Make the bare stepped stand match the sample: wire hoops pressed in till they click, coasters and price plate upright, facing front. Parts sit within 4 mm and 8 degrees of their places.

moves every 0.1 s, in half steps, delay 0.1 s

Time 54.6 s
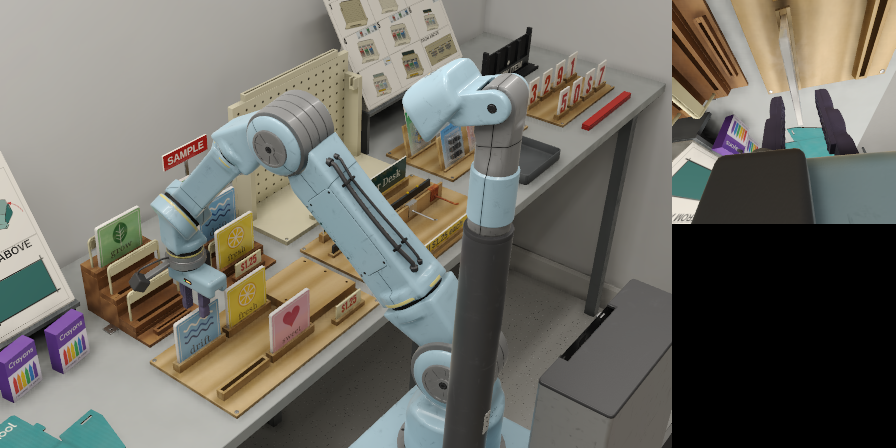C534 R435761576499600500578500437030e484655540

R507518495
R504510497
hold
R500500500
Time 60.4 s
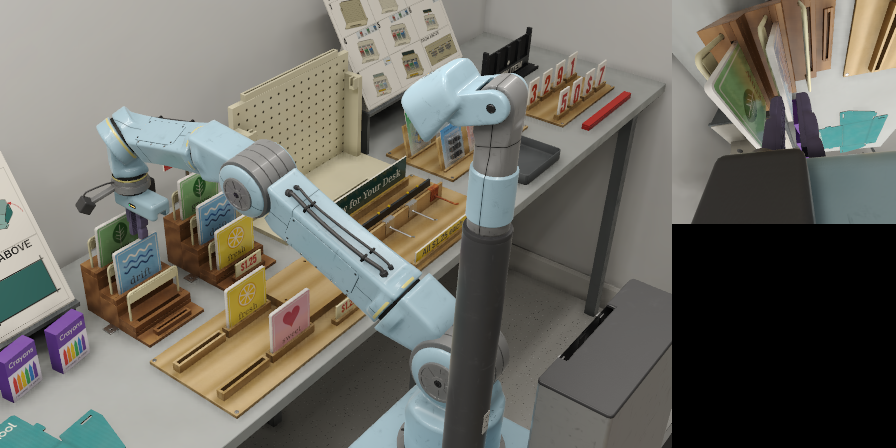C534 R409745611499600499578500437012e472683559

R598504495496500503500
R603510495496500503500
R606514494496500503500e568440502
R606516497495500502500
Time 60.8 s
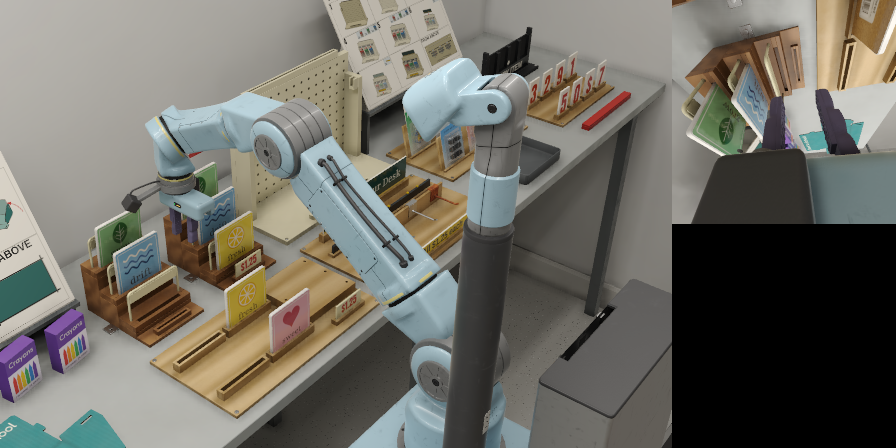C534 R430745610496600497578501437030e485665557

R606520497495500502500
R602524497
R602526497497500501500
R603528495496500503500
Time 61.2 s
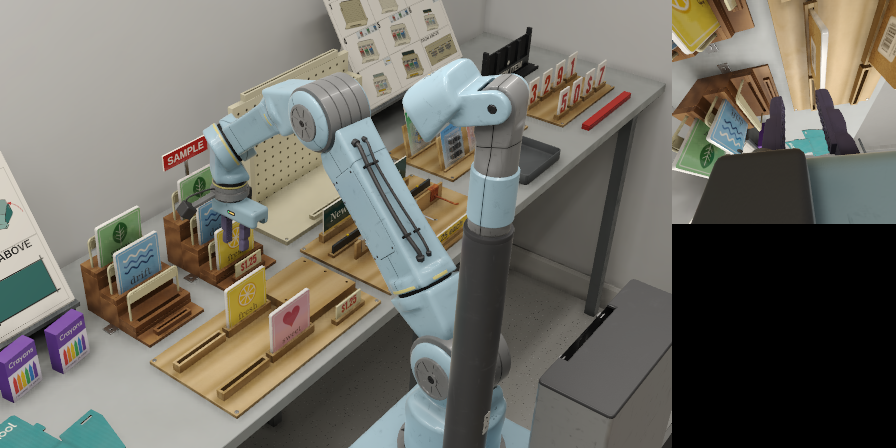C534 R453750610494600494578501437030e499655559

R603530495496500503500
R602532497495500502500
R601536499495500502500
R597540497496500503500
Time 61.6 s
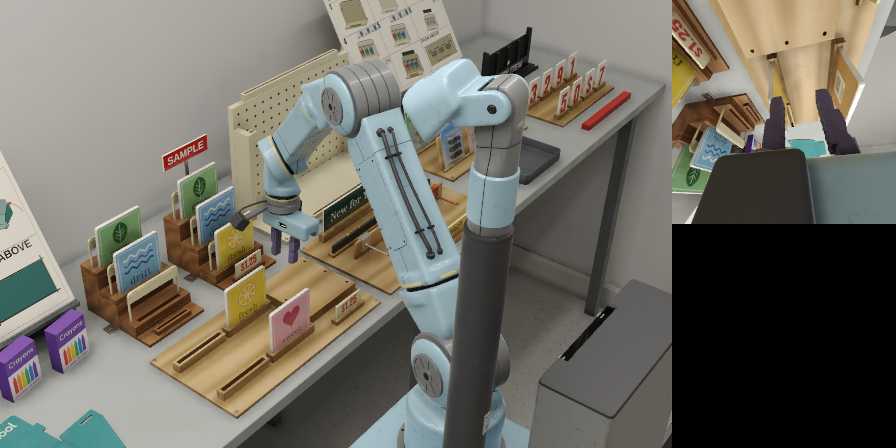C534 R476756609492599491578501437030e510651561

R594544495496500503500
R587548496
R575550497497500501500
R553546497
